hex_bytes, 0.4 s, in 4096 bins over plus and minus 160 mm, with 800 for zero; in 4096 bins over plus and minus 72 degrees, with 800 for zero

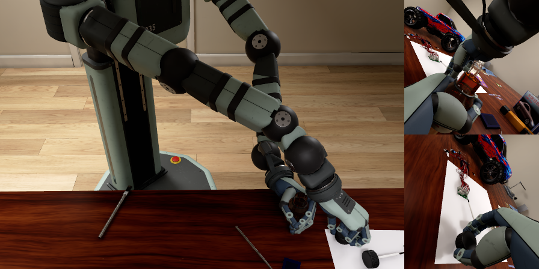R 280 629 429, 7 100 -5, 80 -9 -59, 25, tips 13 19 104, 20 56 106, 6 57 105, -8 36 46. L 183 617 441, -33 10 -94, -94 0 33, 0, tips 14 -37 97, 17 -41 103, 4 -34 98, -9 -36 99. Camera 659, 0 65 76, 100 1 0

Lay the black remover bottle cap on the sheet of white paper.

8137EE8A6800800800DFF8008008008008008008008008008008008008008007FF800800800FFF800800800800800800800800800800800800
